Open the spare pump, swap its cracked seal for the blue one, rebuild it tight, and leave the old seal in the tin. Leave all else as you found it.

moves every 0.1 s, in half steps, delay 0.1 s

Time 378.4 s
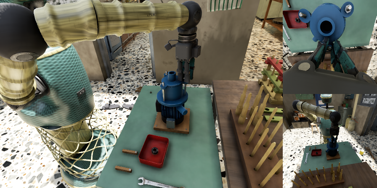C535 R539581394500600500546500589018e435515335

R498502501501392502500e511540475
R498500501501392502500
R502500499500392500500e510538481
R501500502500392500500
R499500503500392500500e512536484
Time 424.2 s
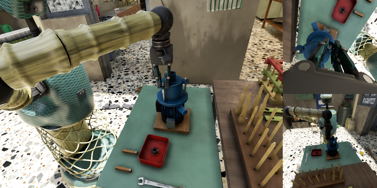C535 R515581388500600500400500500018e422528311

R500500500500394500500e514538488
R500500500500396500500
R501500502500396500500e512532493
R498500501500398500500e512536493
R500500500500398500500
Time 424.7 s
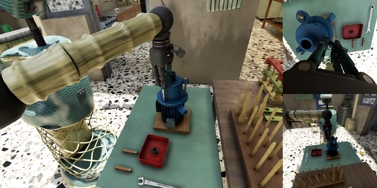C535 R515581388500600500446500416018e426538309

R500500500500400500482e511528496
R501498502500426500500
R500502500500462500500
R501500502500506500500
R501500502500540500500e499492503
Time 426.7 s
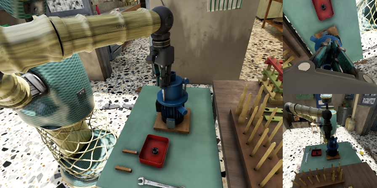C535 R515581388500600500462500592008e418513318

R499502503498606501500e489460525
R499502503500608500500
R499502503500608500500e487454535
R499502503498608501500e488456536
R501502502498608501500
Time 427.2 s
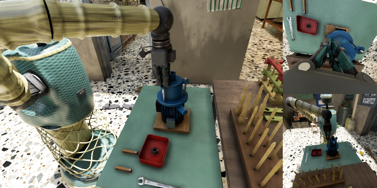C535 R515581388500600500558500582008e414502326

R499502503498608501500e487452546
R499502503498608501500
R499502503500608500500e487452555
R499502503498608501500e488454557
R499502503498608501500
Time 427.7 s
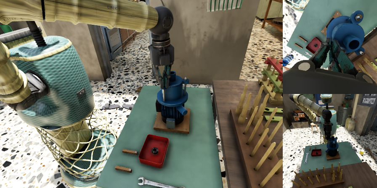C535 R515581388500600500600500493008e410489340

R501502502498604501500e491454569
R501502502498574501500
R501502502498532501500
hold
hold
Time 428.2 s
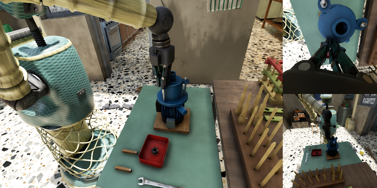C535 R515581388500600500576500435008e409482351

R501502502500492500510
R501502502500484500500
R499502503500466500500e505516472
R498500501500444500500
R499498498500420500500e507536448
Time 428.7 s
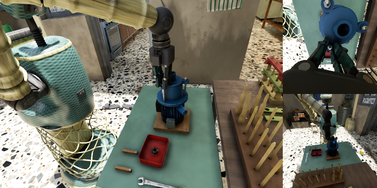C535 R515582389500600500587500450018e410485346

R500500500500400500500
R503500501500392500500e513550438
R501500502500390500500
R500500500501390502500e515552446
R498500501501388502500
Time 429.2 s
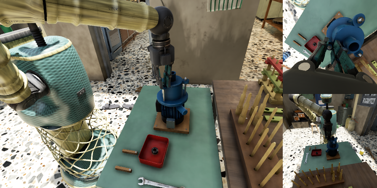C535 R515581388500600500591500542018e413498330

R500500500502390499500e513552454
R499500503502390499500e515554457
R500500500500390500500
R500502500500390500500e517546470
R499500503500390500500e517550470
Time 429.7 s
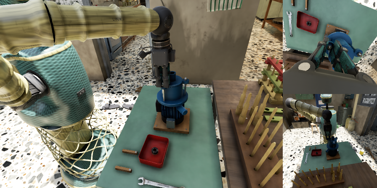C535 R515581388500600500509500600018e417511320

R500500500500390500500
R500500500500392500500e515544478
R501500502500392500500
R500502500500394500500e514542481
R500500500500396500500
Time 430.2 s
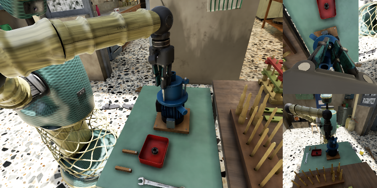C535 R515581388500600500420500560018e420522313

R499500503501394502500e515540485
R501500502500396500500e515540487
R500500500500396500500e514538488
R500500500500396500500
R498500501500394500500e511534491
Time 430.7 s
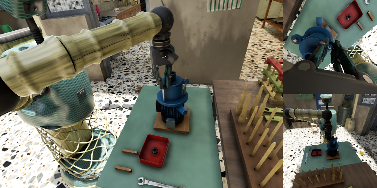C535 R515581388500600500406500466018e424532310

R501500502500396500500
R500500500500396500500e512534493
R500498500500394500500
R498500501500394500500e512534493
R500500500500394500500
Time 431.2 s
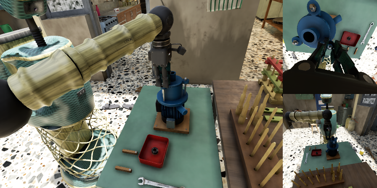C535 R515581388500600500477500403018e427541308

R500502500501408502482e509528495
R501500502500442500500
R501500502500474500500
hold
hold
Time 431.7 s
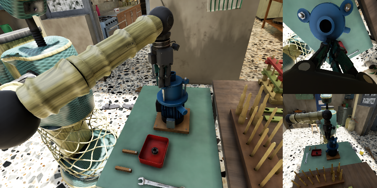C535 R515581388500600500533500406006e428545308

hold
hold
R499498503500524500500e497496499
R498498501500552500500
R499498503500576500500e492480502
R499498503500594500500e494476506
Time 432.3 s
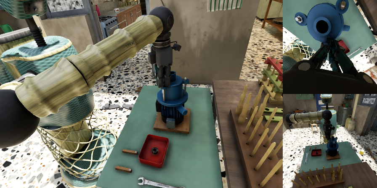C535 R515581388500600500508500400006e427542308

R499498503498600501500e491472505
R499498503498602501500
R499498503500602500500e489466509
R499498503500600500500e491472508
R499498503498600501500e491470509
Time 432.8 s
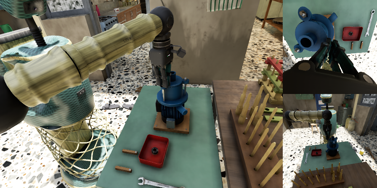C535 R515581388500600500424500435006e424534309

R499498503498600501500
R499498503498602501500e488464511
R499498503498602501500e491468512
R499498503498602501500
R499498503498602501500e488462516
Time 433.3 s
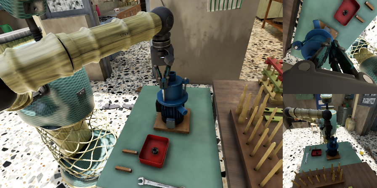C535 R515582388500600500403500524006e421525313

R499498503498602501500
R499498503498602501500e487462518
R499498503498600501500
R499498503498602501500e489462522
R499498503498602501500
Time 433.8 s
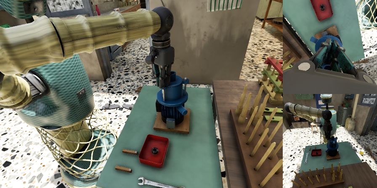C535 R515582388500600500464500593006e418515318

R499498503500598500500e489460525
R499498503500574500500
R498498501500550500500
R498498501500538500500e497486511
R499498503500538500500
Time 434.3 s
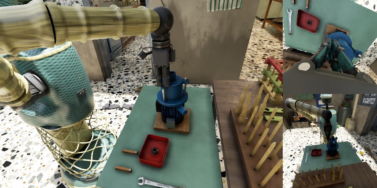C535 R515582388500600500533500595006e415507322

R499498503500538500500
R499498503500536500500e497486511
R499498503500536500500
R499498503500536500500
R499498503500536500500e496486514
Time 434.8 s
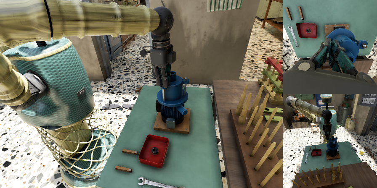C535 R515582388500600500563500577006e414502326

R498498501498536501500
R498498501500538500500
R499498503500538500500e496486514
R499498503500538500500
R499498503500538500500
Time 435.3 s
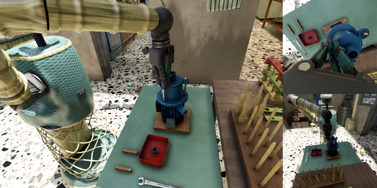C535 R515582388500600500585500552006e413498330

R498498501500540500500e497484515
R498498501500538500500
R500498500501530502500
R501498502500520500500
R499498503500516500500
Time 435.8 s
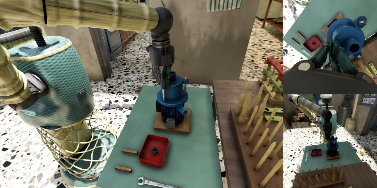C535 R515582388500600500597500525006e412495333

R499498503500516500500
R498498501500516500500
R498498501500516500500
R498498501500516500500e500498504
R500498500500516500500
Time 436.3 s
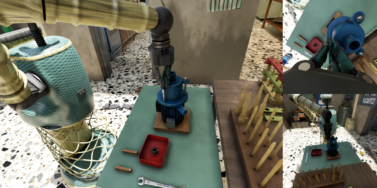C535 R515582388500600500599500514006e411493335

R500498500500516500500
R501498502500518500500
R499498503500518500500
R498498501500516500500
R498498501500516500500
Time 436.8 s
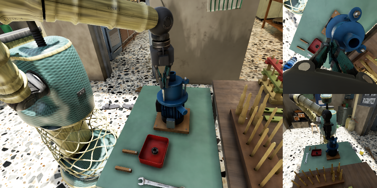C535 R515582388500600500600500503006e411492337

R500498500500518500500
R501498502498518501500
R499498503498518501500e501496506
R499498503500518500500
R498498501500518500500
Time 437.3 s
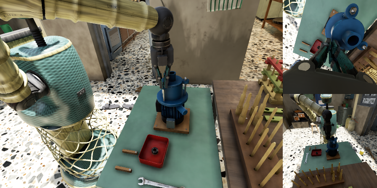C535 R515582388500600500600500492006e411491338

R498498501500518500500
R498498501500518500500
R500498500500520500500
R500500500500496500500
hold
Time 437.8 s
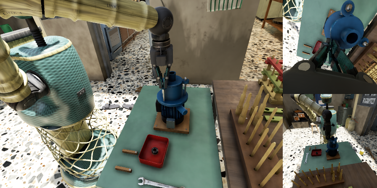C535 R515582388500600500598500482006e411489339

hold
hold
hold
R500500500500500500514
hold
R500500500500502500500
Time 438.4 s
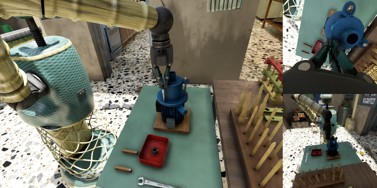C535 R515582388500600500599500487015e411490339

hold
R499498503
hold
hold
hold
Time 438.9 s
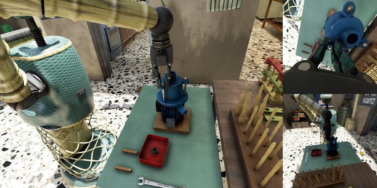C535 R515582388500600500599500486020e411489339

R500474500e494498497
R503448501500496500500e488494500
R508442502500476500500e498500497
R519452505500450500500e512516489
R532472507500424500500e530534481
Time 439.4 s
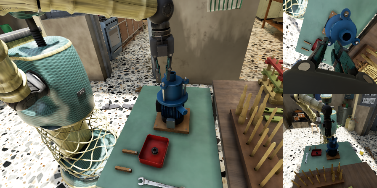C535 R517570389500600500600500505020e410490338

R539488508500408500500e545548477
R543496511500398500500e550552479
R541500512500396500500e550554483
R541502512500396500500e550554488
R540502510500396500500e548552491
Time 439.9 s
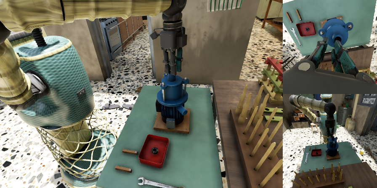C535 R528569391500600500556500583020e423504333

R540502510500398500500e546548497
R541504512500398500500e544548501
R538514511500404500500e542548502
R533526509500416500500e537544500
R521536504500446500500e525536495
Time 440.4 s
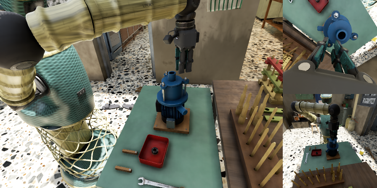C535 R538572394499600500470500595020e435517333

R508544502500474500500
R501544502
R500534500
R500520500
R498510501501500497479
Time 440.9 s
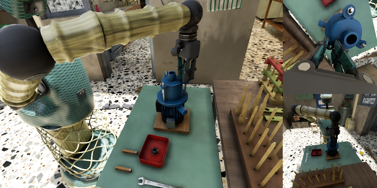C535 R539581394499600500459500591020e437521331

hold
R500500500500500500500
R500498500
hold
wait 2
R500498500500516500500
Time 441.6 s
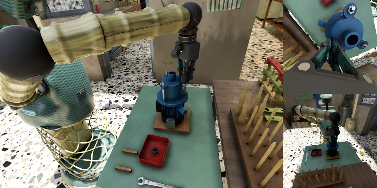C535 R539582394500600500459500591006e437521331

R500498500500530500500e497494504
R498498501500536500500
R500498500500538500500
R498498501500538500500e497486506
R498498501498538501500
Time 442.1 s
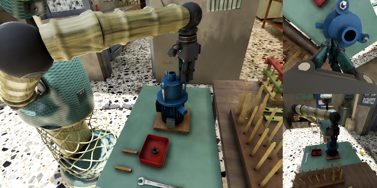C535 R539582394500600500484500599006e436519332

R498498501498538501500
R498498501500538500500e497490506
R500498500500530500500
R500498500500520500500
R500498500500516500500
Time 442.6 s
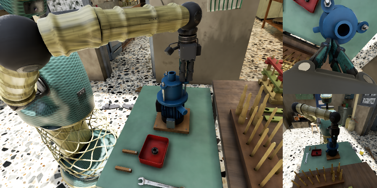C535 R539582394500600500512500599006e435516334

R500498500500516500500
R498498501500516500500
R498498501500516500500
R498498501500516500500
R498498501500518500500
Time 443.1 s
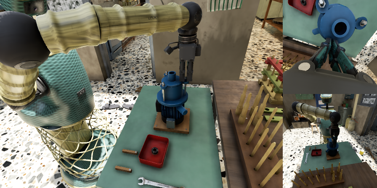C535 R539582394500600500523500597006e435515335

R500498500500518500500
R500498500500516500500e501498502
R500498500500516500500
R500498500500518500500
R498498501500518500500
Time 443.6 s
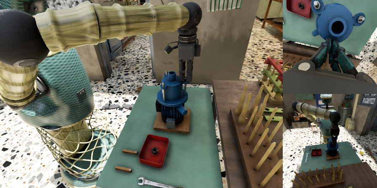C535 R539582394500600500534500594006e434514336

R498498501500518500500
R500498500500518500500
R500498500500518500500
R500498500500518500500
R500498500498518501500e499498503
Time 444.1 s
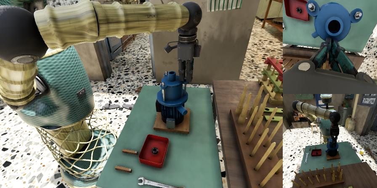C535 R539582394500600500544500590006e434512337

R500498500498518501500
R500498500500518500500
R500498500500518500500
R500500500500498500500
hold
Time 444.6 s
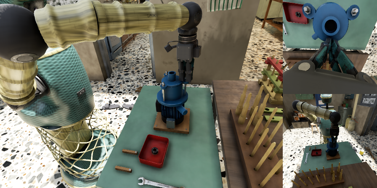C535 R539582394500600500552500585006e434512337

hold
hold
hold
R500500500500502500514
hold
hold
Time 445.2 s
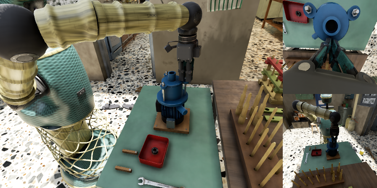C535 R539582394500600500550500587013e434512337

hold
hold
hold
R498474501
R499450503500498500500e492486507
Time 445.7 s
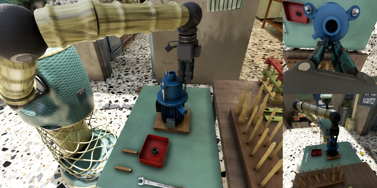C535 R539580394500600500551500586020e434511337

R491440509500488500500e492486507
R485448518500474500500e492488502
R470466533500452500500e492494493
R454484549500430500500e493502488
R445498558500416500500e496510484
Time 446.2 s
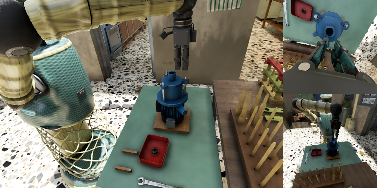C535 R533569401500600500517500598020e431509337

R444502559500412500500e500514484
R454514549501426502500e505518484
R466528537501446502500e509520488
R484540520501472502500e509520491
R493542508500490500500e507518492
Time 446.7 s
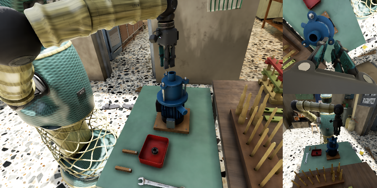C535 R522574413500600500460500592020e432513333

R498538501e507516492
R499532498
R500522500
R500510500501500502480
hold
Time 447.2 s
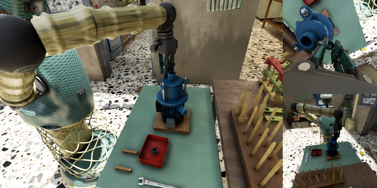C535 R522582413500600500459500591016e433516332

R500500500500500500500
hold
hold
hold
R499498503500516500500
R499498503500530500500
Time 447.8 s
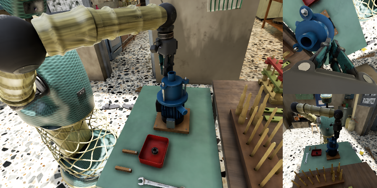C535 R522582412500600500460500592006e433515332

R498498501500536500500e494488506
R498498501500538500500
R499498503500538500500
R499498503500538500500e494484510
R499498503500538500500
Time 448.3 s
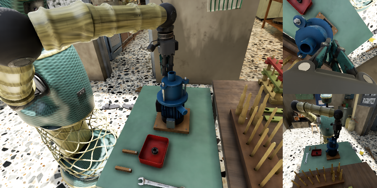C535 R522582412500600500491500600006e431512334

R499498503500538500500
R499498503500530500500e497490506
R499498503500520500500
R498498501500516500500
R498498501500516500500
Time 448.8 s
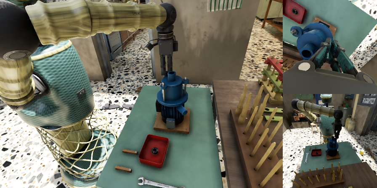C535 R522582412500600500515500599006e430509336

R498498501500516500500
R499498503500516500500
R499498503500516500500
R499498503500516500500
R499498503500516500500
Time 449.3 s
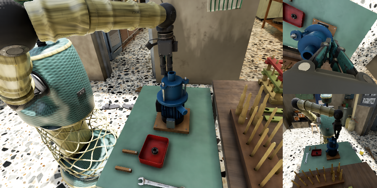C535 R522582412500600500526500597006e430507337

R498498501500516500500
R498498501500518500500e498498501
R498498501500518500500
R498498501501516502500
R499498503501518502500
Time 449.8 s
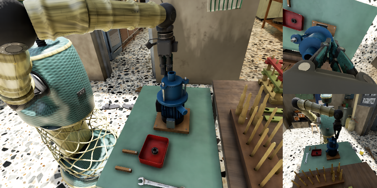C535 R522582412500600500536500593006e429506338

R499498503500518500500
R499498503500516500500
R498498501500518500500
R498498501500518500500
R498498501500518500500
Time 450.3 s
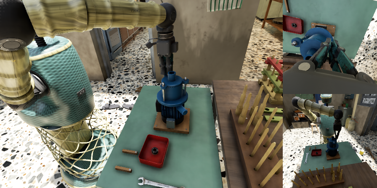C535 R522582412500600500546500589006e429504339

R499498503500518500500
R499498503500518500500
R499498503500518500500e499496503
R500500500500498500500
hold
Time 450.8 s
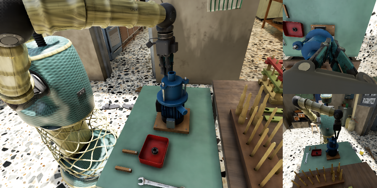C535 R522582412500600500554500584006e428504339

hold
hold
hold
R500500500500500500514
hold
hold
